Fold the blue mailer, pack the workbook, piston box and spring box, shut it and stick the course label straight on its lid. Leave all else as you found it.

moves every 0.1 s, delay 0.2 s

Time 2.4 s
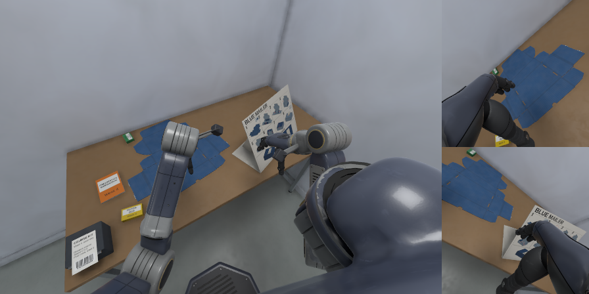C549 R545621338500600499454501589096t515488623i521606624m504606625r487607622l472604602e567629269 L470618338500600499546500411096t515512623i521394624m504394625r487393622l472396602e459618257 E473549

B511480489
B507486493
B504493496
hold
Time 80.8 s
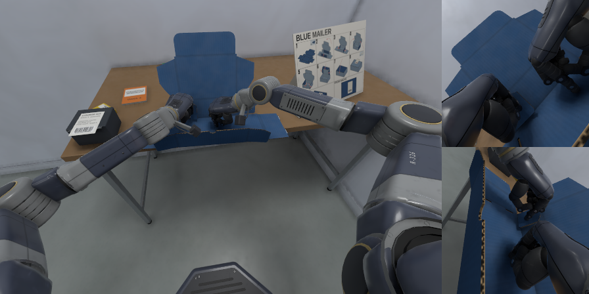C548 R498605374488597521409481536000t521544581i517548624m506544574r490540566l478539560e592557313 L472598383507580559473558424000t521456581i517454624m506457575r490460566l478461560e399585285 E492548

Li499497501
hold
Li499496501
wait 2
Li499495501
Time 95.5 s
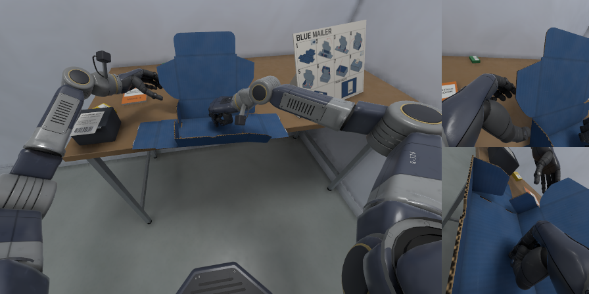C548 R498605374488597521409481536000t521544581i517548624m506544574r490540566l478539560e592557313 L449579391579559514506516402067t515495624i521412625m504412625r488412622l472409609e398582285 E492548

L503494471499500500500
L503497472
L502498479
L500499493
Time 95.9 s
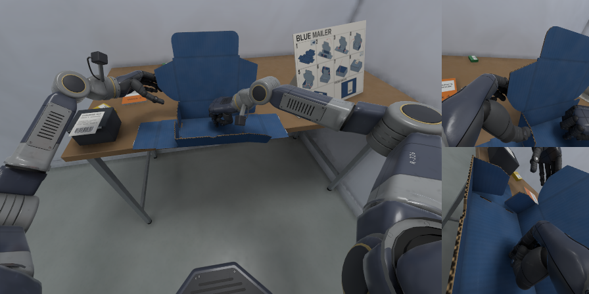C548 R498605374488597521409481536000t521544581i517548624m506544574r490540566l478539560e592557313 L451575378579560515507516402068t515495624i521412625m504412625r488412622l472409609e392585276 E492548

L499500505
L499501511
L499501512e503495507
L498501511e503495507
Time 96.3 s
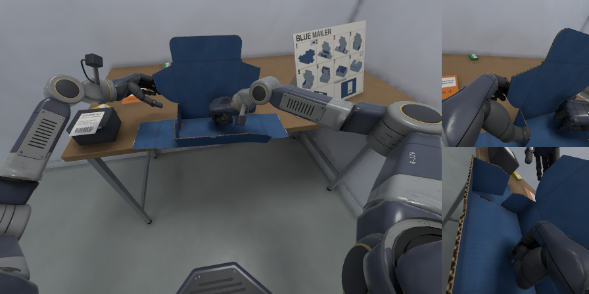C548 R498605374488597521409481536000t521544581i517548624m506544574r490540566l478539560e592557313 L451575376579560515506516401068t515495624i521412625m504412625r488412622l472409609e392585277 E492548

L494502510e503497505
L488502509
L486501506
L492501503
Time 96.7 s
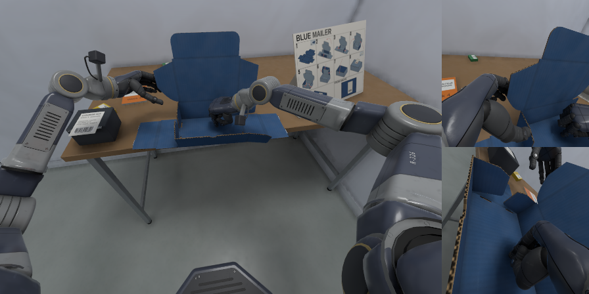C548 R498605374488597521409481536000t521544581i517548624m506544574r490540566l478539560e592557313 L450575380579560514506516401068t515495624i521412625m504412625r488412622l472409609e393583279 E492548

hold
hold
L484502498t500503500i500497500m500497500r500497500l500497499
L470502495501500501500t500512500i500488500m500488500r500488500l500491496
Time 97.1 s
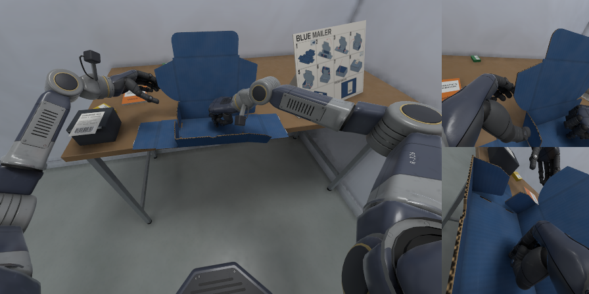C548 R498605374488597521409481536000t521544581i517548624m506544574r490540566l478539560e592557313 L447575381579560515506516401068t515495624i521412625m504412625r488412622l472409609e393583279 E492548

L477502487505498506500t500516499i500485500m500483500r500482500l500487494
L493503479508497512500t500514498m500486500e485505476
L502504474510496515500i500494499e484505472
L505504472510496515500i500497499e486506471
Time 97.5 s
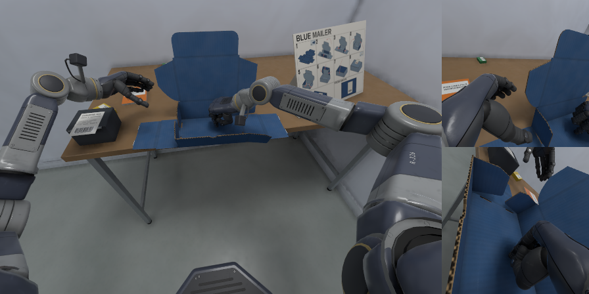C548 R498605374488597521409481536000t521544581i517548624m506544574r490540566l478539560e592557313 L438576376572566521507523403096t515510624i521397625m504396625r488395622l472398604e389585272 E492548

L506504471510496515500m500499500e488505472
L506505471510496515500
L506505471509496515500
L507505471509497515500
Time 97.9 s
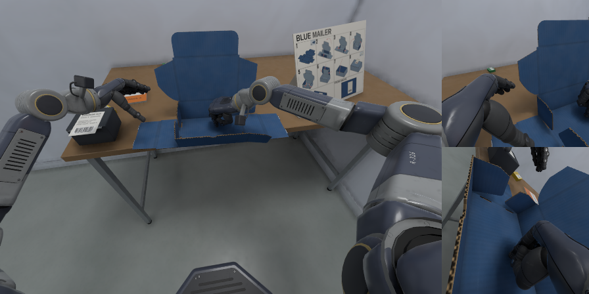C548 R498605375488597521409481536000t521544581i517548624m506544574r490540566l478539560e592557313 L440578363553576537506540409096t515512623i521396625m504394625r488393622l472396602e383588259 E492548

L507505471510497515500
L507505472510496515500
L511506476509496514500
L517507481509498514500
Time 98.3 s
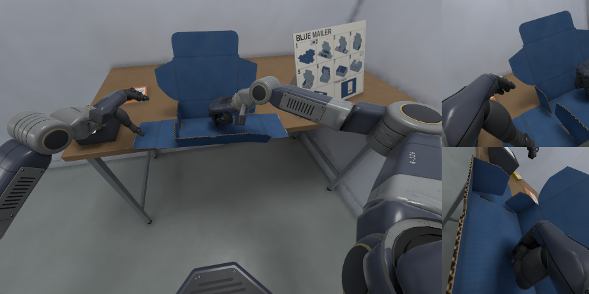C548 R498605375488597521409481536000t521544581i517548624m506544574r490540566l478539560e592557313 L442580352535579550501553415096t515512623i521396625m504394625r488393622l472396602e383593249 E492548

L531509491507500511500e511513511
L544512500504502508500e515511529
L550513506503504507500e520509538
L549511509503504507500e523507541
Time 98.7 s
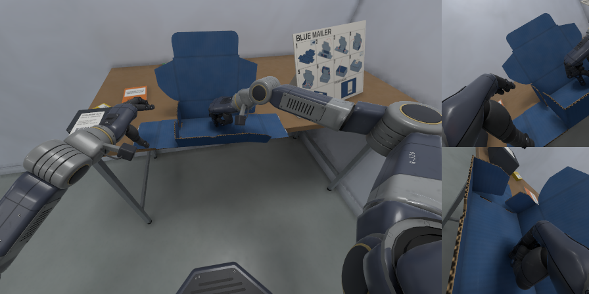C548 R498605375488597521409481536000t521544581i517548625m506544574r490540566l478539560e592557313 L452584346519577560492563422096t515512623i521396625m504394625r488393622l472396602e388600254 E492548

L537505515502502505500e520501537
L521499521501501503500e513494529
L508494524501501501500e506489520
L500493522
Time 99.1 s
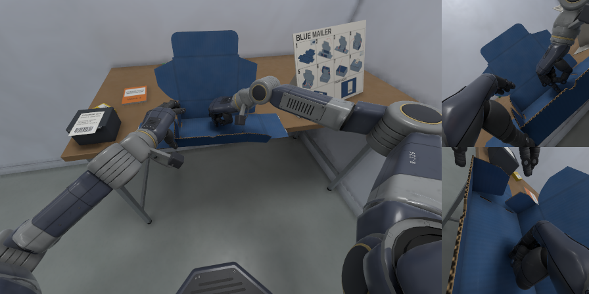C548 R498605374488597521409481536000t521544581i517548625m506544574r490540566l478539560e592557313 L471587353514577562483564425096t515513622i521396625m504394625r488393622l472396602e396600270 E492548

hold
L499499499t500497501
L500501491
L500503488
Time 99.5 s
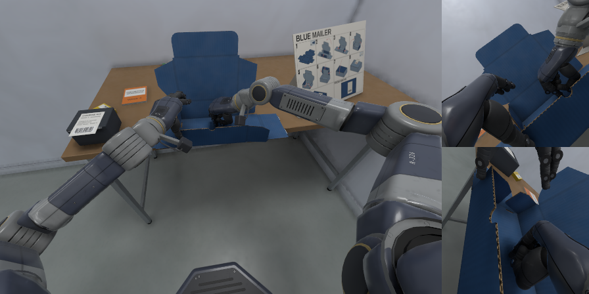C548 R498605375488597521409481536000t521544581i517548625m506544574r490540566l478539560e592557313 L472585358515577563482564425096t515514622i521396625m504394625r488393622l472396602e397598273 E492548

L496506485
L492508483
L494506488t500501500
hold
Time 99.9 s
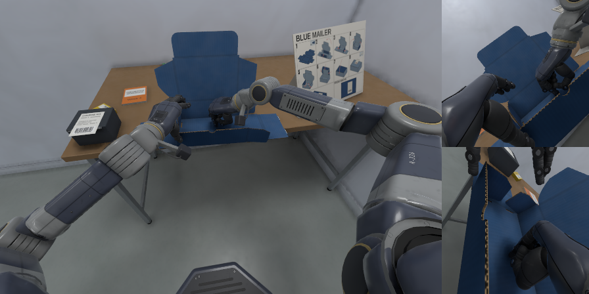C548 R498605375488597521409481536000t521544581i517548625m506544574r490540566l478539560e592557313 L471586352515576563483565426096t515512623i521396625m504394625r488393622l472396602e396602267 E492548

hold
L499500501
L496502500t500499500
L481513497501498500500e492508476
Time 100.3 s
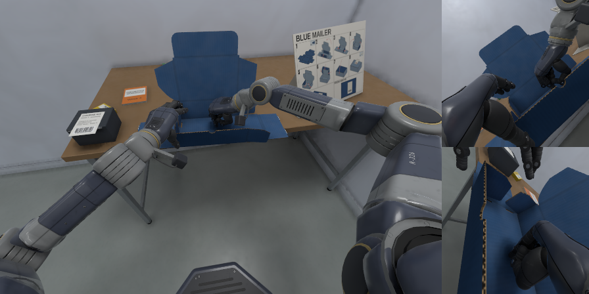C548 R498605375488597521409481536000t521544581i517549625m506544574r490540566l478539560e592557313 L470587350515576563482565426096t515513623i521396625m504394625r488393622l472396602e395602266 E492548

L464525494501496500500
L457529493501496500500
L458528495502496499500
L466522505501497499500
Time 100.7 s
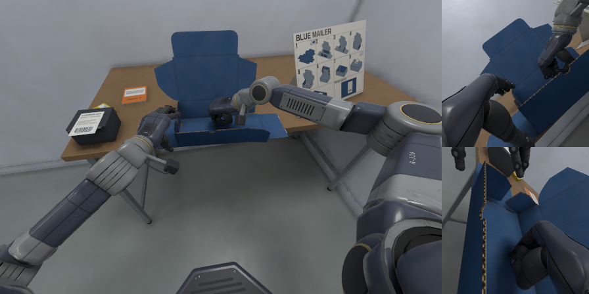C548 R498605375488597521409481536000t521544581i517548625m506544574r490540566l478539560e592557313 L459594348512576564485565426096t515512623i521396625m504394625r488393622l472396602e393608249 E492548

L476515517500498500500e496496492
L486506526e494491514
L493496528e493487525
L498484520499501501500e487477526
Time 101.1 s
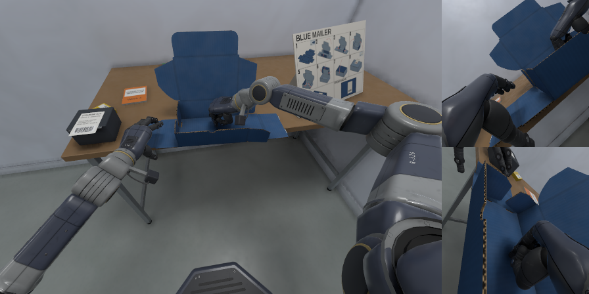C548 R498605375488597521409481536000t521544581i517549625m506544574r490540566l478539560e592557313 L446603352510574566489567426096t515512623i521396625m504394625r488393622l472396602e391608243 E492548

L501473510498503503500e482466524
L508469506498506505500
L514471505498509506500
R499514498498500498500 L520475504498512508500t499496501
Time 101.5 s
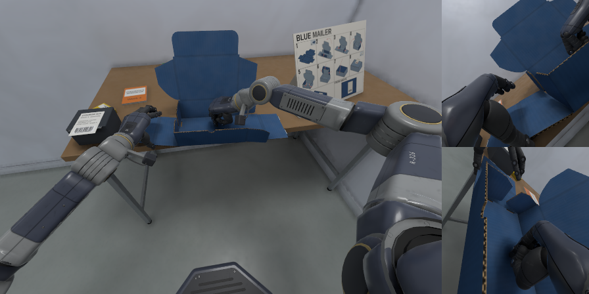C548 R498605375488597521409481536000t521544581i517550625m506544574r490540566l478539560e592557313 L446594360510576564484565425096t516515622i521396625m504394625r488393622l472396602e385594254 E492548

L524479502499514509500t499495502
L526482500500514508500t499494502e495453518
R500514497 L528484500500514508500e499456518
L529487501499513507500t499493502e504464519
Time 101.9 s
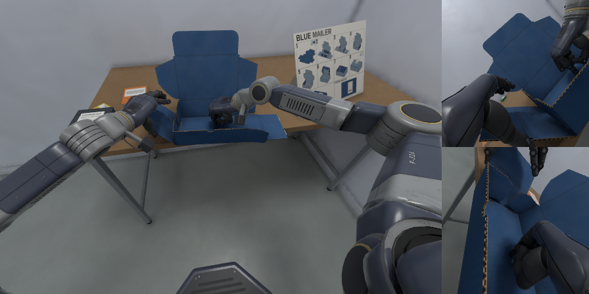C548 R498605375488597521409481537000t521544581i517551625m506544574r490540566l478539560e592557313 L457583360512579560459559430096t516515622i521396625m504394625r488393622l472396602e380573263 E492548

Ri499510502 L529491499499511506500e508471519
L521495491500509504500t499495501e502480507
Ri499509501 L509498481500506502500t500494502i500504501m500504500r500504500l500503502
L493498475499503500500t502497501i500512501m500512500r500512500l500509505
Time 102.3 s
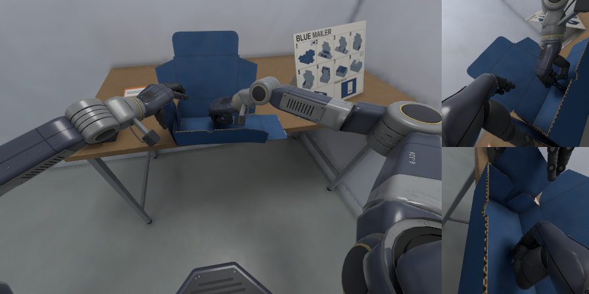C548 R498606375488597521409481537000t521544581i517552626m506544574r490540566l478539560e592557313 L468579360514581557444554437096t514511623i521396625m504394625r488393622l472396602e382560269 E492548

L479495475498501498500m500512500
L464491482496500496500t501501500i500507499m500511500r500510499l501508504
Ri499508501 L453487491494499495500t500501500i500500499m500505500r500504500l501503501
L449486496494499494500t500498500i500498499m500501500r500503500l500502501e490518465
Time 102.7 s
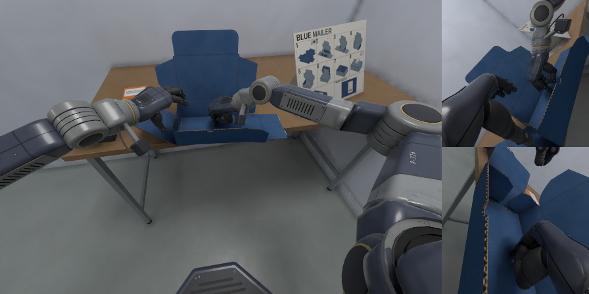C548 R498605375488597521409481537000t521544581i517552626m506544574r490540566l478539560e592557313 L461576348518582554442553438084t515507624i521408626m504406625r488406622l472405607e376554255 E492548

L450489497493500494500t500492501i500501500r500504500l500502501e494537476
L451502504491500496500t500494500i500507500m500508500r500507500l500506501e499526490
Ri499508501 L454515512489500500500t500490499i500512500m500512500r500510500l500505501e501513502
L458523517487500502500t500492499r500505500l500505500e502506511
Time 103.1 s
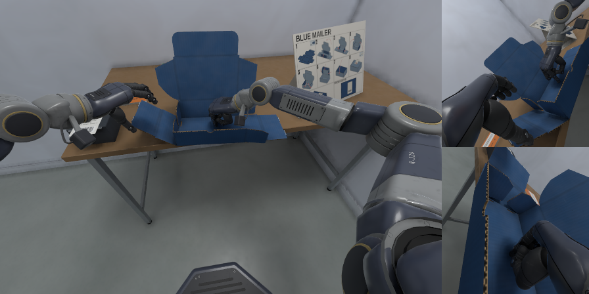C548 R498606375488597521409481537000t521544581i517551625m506544574r490540566l478539560e592557313 L441572347524585547447552433079t515502625i521408625m504408625r488410622l473409608e374563244 E492548

L462523517488500502500t500490500i500505500r500505500l500504500e503503515
Ri499508501 L477515510493500502500t500499500m500501500l500503500
L492505503497499501500t500494500i500505500m500502500
Lt500496500i500501500m500500501
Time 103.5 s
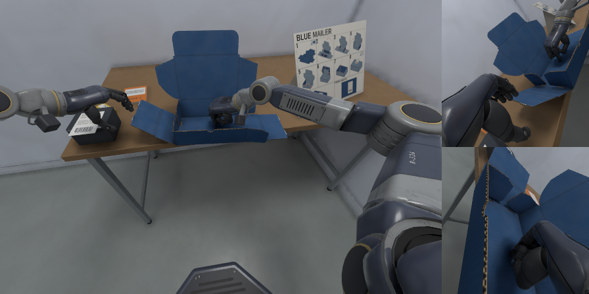C548 R498605375488597521409481537000t521544581i517551625m506544574r490540566l478539560e592557313 L423581353523592531446539425058t515492624i521419625m504420625r488418622l473416609e375566248 E492548

Lt500495500m500499500
L500502502501501500500t500497500i501500500m500500499
L498513509501504500500i500499500m500500499
L499524515500507500500i500499500
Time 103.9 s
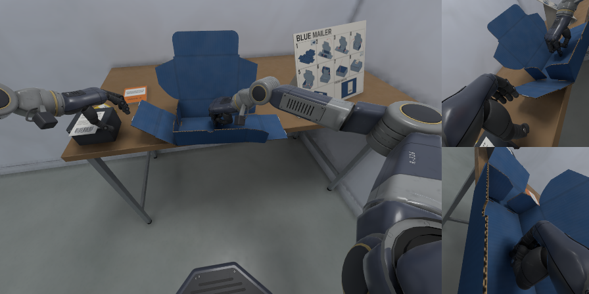C548 R498605375488597521409481537000t521544581i517551625m506544574r490540566l478539560e592557313 L423582353522593530446537425053t515488625i521421625m504420626r488419622l473417609e375566248 E492548

L509527513501507499500
L520521509502505498500t500501500i500498500m500498501r500499500l500499500e506516511
Ri499508501 L524507506504506496500e505511509
L522491506506509494500t500502500i500497500m500498500r500498500l500498500
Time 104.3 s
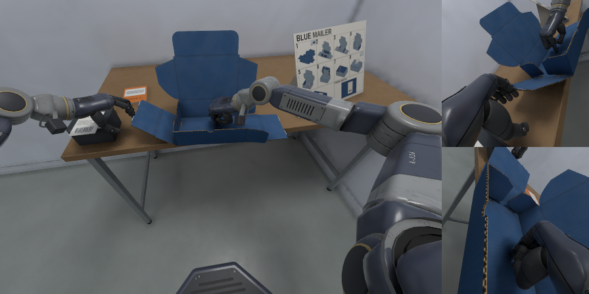C548 R498605375488597521409481537000t521544581i517550625m506544574r490540566l478539560e593557313 L425591358526592530440539430051t515487624i521420625m504420625r488419622l473417609e378574255 E492548

L520484507507510493500t500502500i500497500
L521483507506511493500t500503500i500497500m500497500r500497500l500497500
L522487508506513493500i500497500m500498500l500498500
L522492509506514492500t500503500i501496500m500497500r500497500l500498500
